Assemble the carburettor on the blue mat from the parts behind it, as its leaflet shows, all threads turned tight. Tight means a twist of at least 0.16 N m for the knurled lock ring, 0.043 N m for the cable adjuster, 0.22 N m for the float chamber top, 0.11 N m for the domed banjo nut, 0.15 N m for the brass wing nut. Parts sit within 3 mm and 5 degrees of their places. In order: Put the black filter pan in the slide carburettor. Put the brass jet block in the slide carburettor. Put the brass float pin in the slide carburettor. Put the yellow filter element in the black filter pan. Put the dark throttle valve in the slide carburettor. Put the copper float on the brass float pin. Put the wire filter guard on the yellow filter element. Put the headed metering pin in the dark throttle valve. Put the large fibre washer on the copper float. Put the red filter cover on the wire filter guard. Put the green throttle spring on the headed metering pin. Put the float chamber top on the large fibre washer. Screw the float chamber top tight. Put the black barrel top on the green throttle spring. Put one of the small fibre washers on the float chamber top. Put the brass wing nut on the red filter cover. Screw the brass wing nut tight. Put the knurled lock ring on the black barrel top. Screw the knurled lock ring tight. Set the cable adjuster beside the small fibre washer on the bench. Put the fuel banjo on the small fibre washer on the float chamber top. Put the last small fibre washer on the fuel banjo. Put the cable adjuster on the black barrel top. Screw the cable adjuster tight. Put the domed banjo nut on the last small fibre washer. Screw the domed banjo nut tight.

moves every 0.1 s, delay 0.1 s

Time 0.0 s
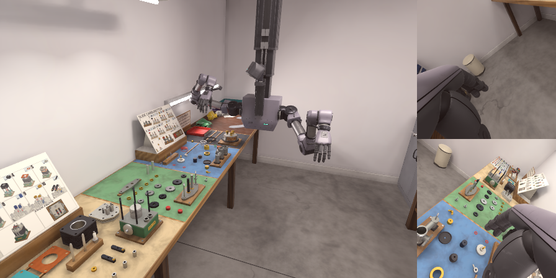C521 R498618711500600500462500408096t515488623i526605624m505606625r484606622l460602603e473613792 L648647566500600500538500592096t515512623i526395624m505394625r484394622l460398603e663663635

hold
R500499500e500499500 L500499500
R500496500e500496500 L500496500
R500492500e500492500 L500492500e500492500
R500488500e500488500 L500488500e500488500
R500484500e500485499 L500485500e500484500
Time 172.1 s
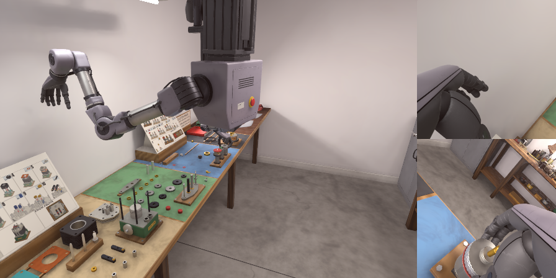C521 R530683693499600500596501472049t513514624i523579625m505579625r488543555l472539551e530610627 L337567525500600500579500439096t515512623i526395624m505394625r484394622l460398603e400584493

hold
hold
Rl500501500
R500500500499502500500t501507500i500497500m500497500
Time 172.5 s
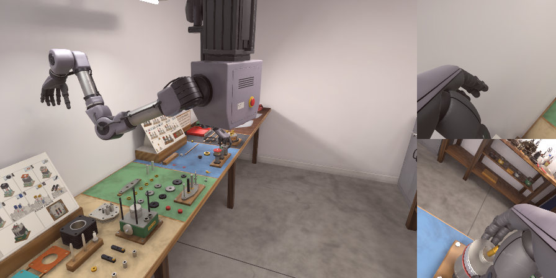C521 R530683693500600501590500456049t514514624i523579625m505579625r488543555l472539551e528608629 L337567525500600500579500439096t515512623i526395624m505394625r484394622l460398603e400584493

R500500500500503500500t500499500i500501500m500500501l500499500
R501500500500504500500m500501500l500499500
R501500500500500500500t500499500
R500500501500483500500i500501500m500501499
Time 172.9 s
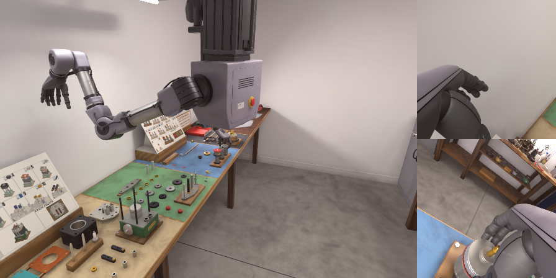C521 R531683693500600501588500452053t513512624i523580625m505580626r488543555l472539551e527607630 L337567525500600500579500439096t515512623i526395624m505394625r484394622l460398603e400583493

R500500500500464500500t500499500i500502500m500502500
R500501499500452500500m500501500
R500500500500448500500i500501500
R500501500500447500500
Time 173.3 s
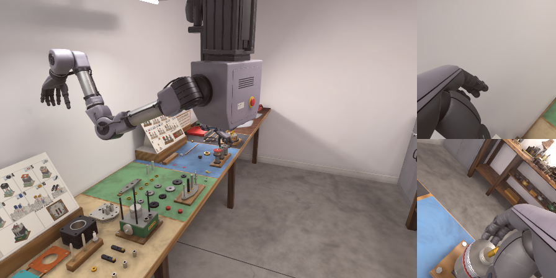C521 R531683693500600500600500504055t513511624i524582625m505582625r488543555l472539551e542620617 L337567525500600500579500439096t515512623i526395624m505394625r484394622l460398603e400583493

R499501500500447500500t501500500r500499504l500499503
R499500500500447501500r500499505l500499504
R500499501501449501500r500499505l500499506
R500500501501448501500r500499505l500499505
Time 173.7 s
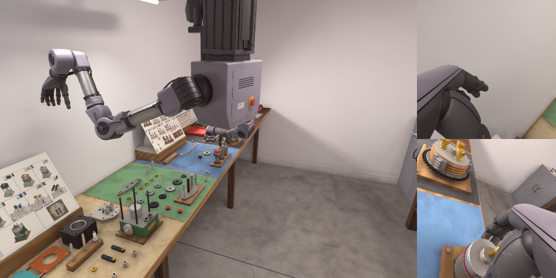C521 R530683693500600499569501573055t514511624i524582625m505582625r488542559l473538554e562624607 L337567525500600500579500439096t515512623i526395624m505394625r484394622l460398603e400583493

R500500500500447501500t501501500r500499505l500500504
R499500500500447501500r500499504l500500502
R499499500500448501500
R500500500500449501500
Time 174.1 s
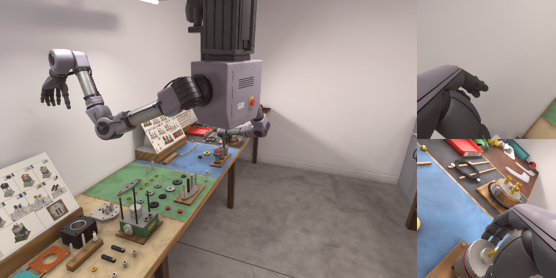C521 R530683693501600499498501600055t515512624i524582625m505582625r489540565l473538559e583616606 L337567525500600500579500439096t515512623i526395624m505394625r484394622l460398603e400583493

R501499500500451501500
R501499501500454502500
R501499501500460501500
R500500501500463501500r500500501
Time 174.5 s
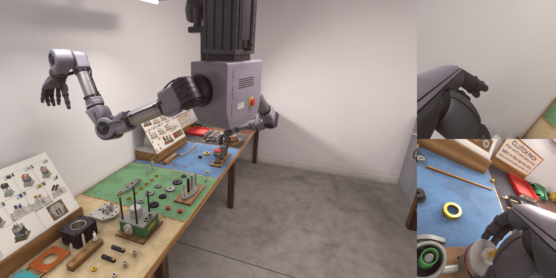C521 R530683692501600500434501575055t515512624i524582625m505582625r489540565l473538559e592605614 L337567525500600500579500439096t515512623i526395624m505394625r484394622l460398603e400583493

R500499501499463501500
R500498502499463500500l500500501
R500498501499466501500t500502500i500498500m500498500
R499498500499480502500t500501500i500495500m500495500
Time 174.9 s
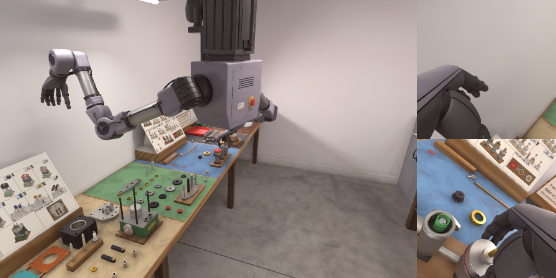C521 R530683692502600500405502530055t515512624i524582625m505582625r489540566l473538559e588600624 L337567526500600500579500439096t515512623i526395624m505394625r484394622l460398603e400584493

R499498501t500501500m500495500
R499499501500502500500t499500500i500495500m500495500
R499500501500504500500i500495500m500500499
R500500501500504500500i500495500m500501500
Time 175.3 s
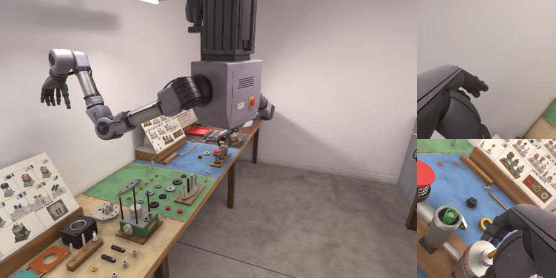C521 R530683692500600500402500521052t515510625i523577625m505577626r489540566l473538560e587600624 L337567525500600500579500439096t515512623i526395624m505394625r484394622l460398603e400583493

R501500501500506500500t501508500i500498500m500496499
R502500501500518499500t502521498i499493499m500490498r500500497l500500498
R501501501499530499500t503532494i499487497m500485496
R500501500500535500500t502532492i499484496m500484495r500500497l500500497
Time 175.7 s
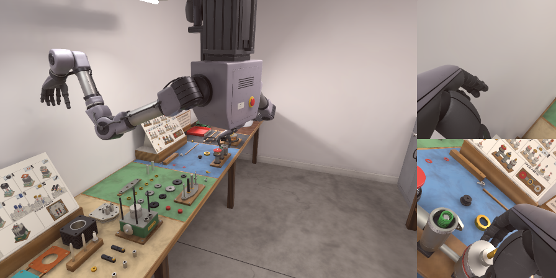C521 R530683692501600499408501539049t515513625i523577626m505577625r489540565l473538559e590601621 L337567525500600500579500439096t515512623i526395624m505394625r484394622l460398603e400583493

R500500500501538501500t502532492i499482496m500482495r500500497
R500500500501538501500t502532492r500500497l500500498
R500500501500541500500r500500497l500500498
R500500501500545499500r500500497l500500498
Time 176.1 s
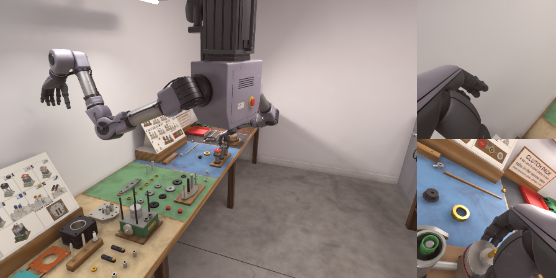C521 R530683693500600499442501582048t514514624i523576625m505577625r489540561l473538556e590609611 L337567525500600500579500439096t515512623i526395624m505394625r484394622l460398603e400584493

R500500500500548499500
R500500500500549500500r500501497l500501498
R501500500500550500500
R501500500500548499500
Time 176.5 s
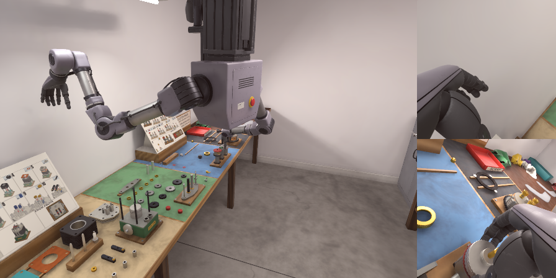C521 R530683693499600499509501600048t514514624i523576625m505577625r488541557l473538554e577619605 L337567525500600500579500439096t515512623i526395624m505394625r484394622l460398603e400584493

R500500500500549499500t504532492r500501499l500501498
R500500500499549499500
R500500500499550499500
R500500499499549499500
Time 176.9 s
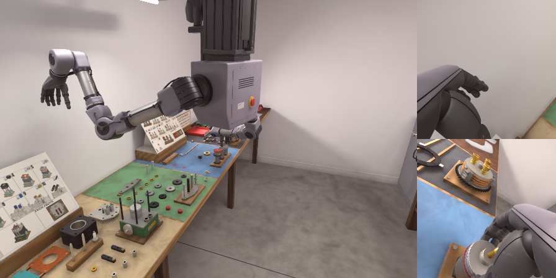C521 R530683693499600500572501569048t514514624i523576625m505577625r488542556l472539552e556624609 L337567525500600500579500439096t515512623i526395624m505394625r484394622l460398603e400584493

R500500499499539499500
R499500499499527500500
R500500498499521500500t508532493r500501500l500501499
R499500498499520500500
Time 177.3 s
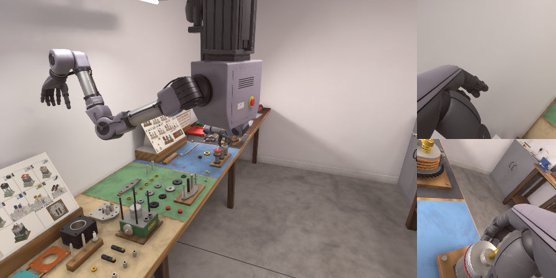C521 R531683693499600501597500525048t511514624i523575625m505577625r488542556l472539551e544621615 L337567526500600500579500439096t515512623i526395624m505394625r484394622l460398603e400584493

R499500498499520500500t511533493
R499500497499520500500
R499500497498521500500
R499500497498521500500
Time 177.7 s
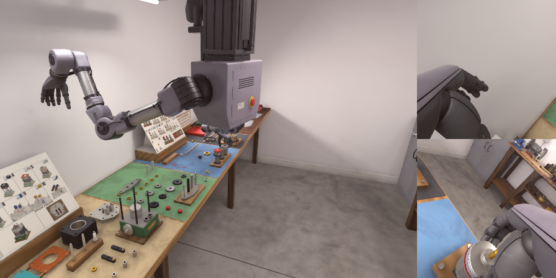C521 R531683693500600502600500499048t511514624i523575625m505577625r488543556l472540550e537617620 L337567526500600500579500439096t515512623i526395624m505394625r484394622l460398603e400584493

R499500497499521501500t512533492
R499500497499521501500
R499500498499522501500
R498501497498521500500
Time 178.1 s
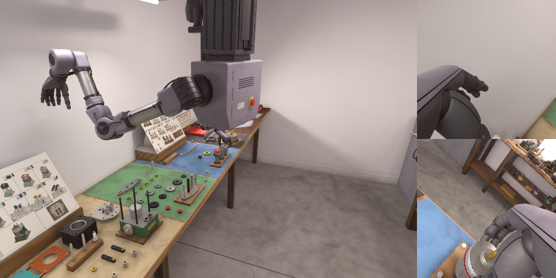C521 R531683694500600502596501471047t515514624i523574625m505577625r488543556l472540550e531611626 L337567526500600500579500439096t515512623i526395624m505394625r484394622l460398603e400584493

R497501496498514500500
hold
R496501494499503501500t503530493i499487497m500481494
hold
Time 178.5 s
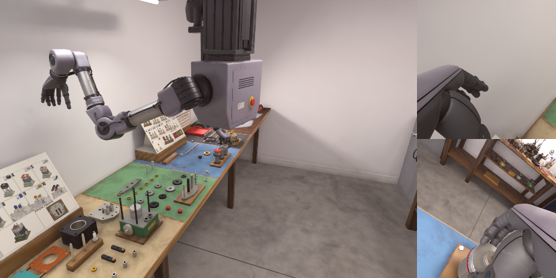C521 R532683694501600502591500458045t519515624i523572625m505577626r488543556l472540550e528607629 L337567526500600500579500439096t515512623i526395624m505394625r484394622l460398603e400584493

hold
R495501494498502501500t502526494i499489498m500483495
Rt501511498i500495499m500493498
Rt501500500i500501500m500500501
Rt500499500m500501500
hold
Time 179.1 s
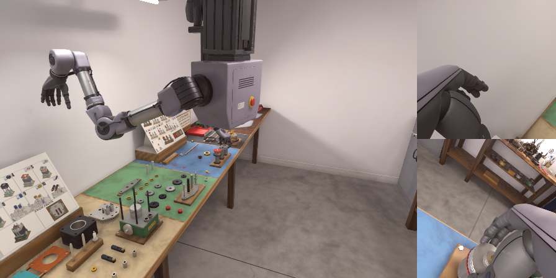C521 R531683694501600502590500457049t519513624i523575625m505579626r488543556l472540550e528607629 L337567526500600500579500439096t515512623i526395624m505394625r484394622l460398603e400583493

Rt499500500i500499500m500500499
R497500497t499498500i500500499m500502500
R497495497t499497500i500501500m500503500
R498487498499499501500m500503500
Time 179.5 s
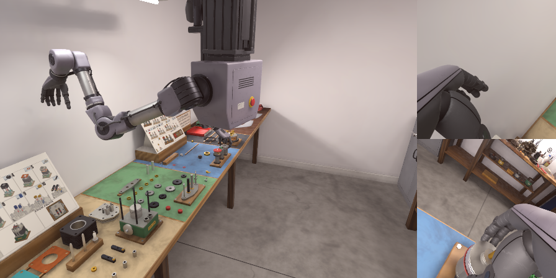C521 R531682693500600501590500456054t519511624i523578625m505581626r488543556l472540550e528608629 L337567525500600500579500439096t515512623i526395624m505394625r484394622l460398603e400584493

R499478500499487501500i500499500m500501500
R500471500499472500500m500498500
R499470498499465500500t497503500i500499500r500497510l501497509
R491478497500470500500t497506500i500497500m500495499
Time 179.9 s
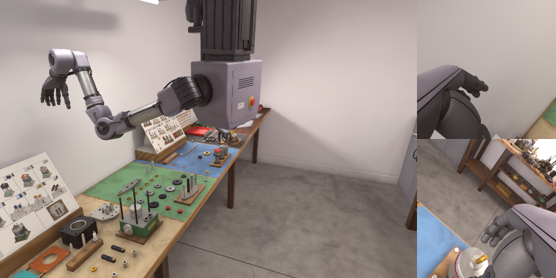C521 R530671693500600500599500487054t518510624i523577625m505581626r488542558l472539552e541616622 L337567525500600500579500439096t515512623i526395624m505394625r484394622l460398603e400583493

R481487496500478500500m500494499
R466496494499479500500t499505500
R454501493500474500500t500505500m500497500
R446507490500469500500t500505500i500497500m500498500
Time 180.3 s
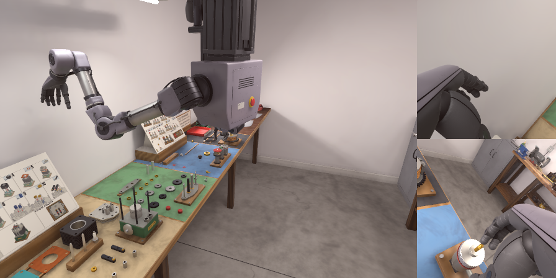C521 R517668691500600500597500523043t515517624i523575625m505575625r489540566l473537559e537620615 L337567526500600500579500439096t515512623i526395624m505394625r484394622l460398603e400584493

R443513488500466500500t499500500i500499500m500499500
R443521489500466500500t500501500
R446530490500467500500i500501500
R457538492501471501500t500501500i500501500
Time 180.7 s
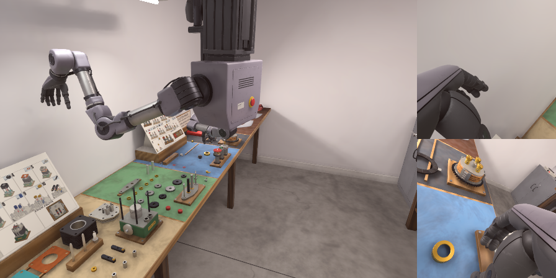C521 R493676686501600499575500566040t515519624i523574625m505574625r489540566l473537559e524623605 L337567525500600500579500439096t515512623i526395624m505394625r484394622l460398603e400584493

R469543494501476501500
R482540496500483501500
R492529498500490501500
R499517500500495501500
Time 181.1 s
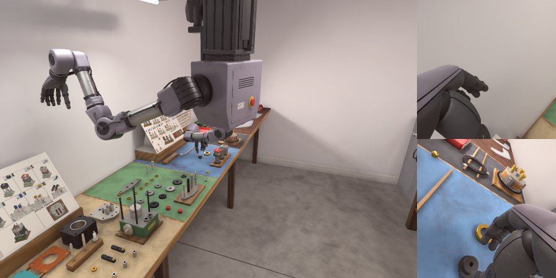C521 R484691685500600500554500584040t515519624i523574625m505574625r489540566l473537559e520624601 L337567526500600500579500439096t515512623i526395624m505394625r484394622l460398603e400584493

R501507500
hold
hold
R501507501
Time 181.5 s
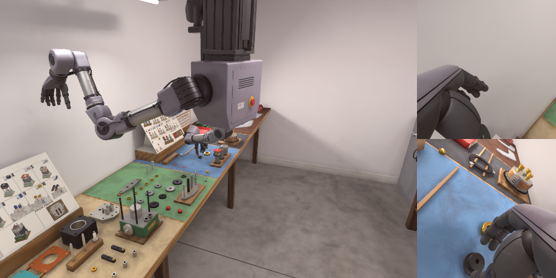C521 R484693685500600500553501585040t515519624i523574625m505574625r489540566l473537559e520624601 L337567525500600500579500439096t515512623i526395624m505394625r484394622l460398603e400584493

R502514502501501500500
R502514501
R500510500
R500506500
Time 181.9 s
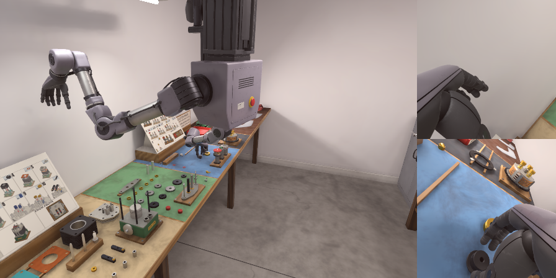C521 R484698685500600500554500584040t515519624i523574625m505574625r489540566l473537559e519623603 L337567525500600500579500439096t515512623i526395624m505394625r484394622l460398603e400584493

R500502500
hold
Rt500502500i500499500m500499500
Rt500505500i500496500m500496500
Rt500505500m500496500
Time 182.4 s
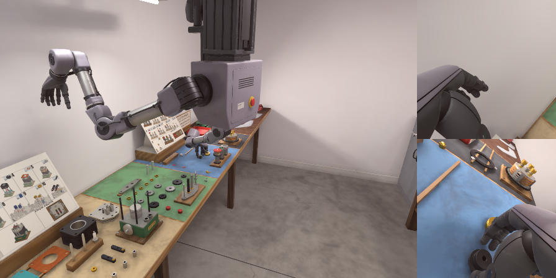C521 R484699685500600500554500584037t515521624i523573625m505573625r489540566l473537559e518622603 L337567525500600500579500439096t515512623i526395624m505394625r484394622l460398603e400583493

Rt500505500i500496500m500496500
Rt500504500i500496500m500496500
Rt500504500i500496500m500496500
Rt500504500i500496500m500496500
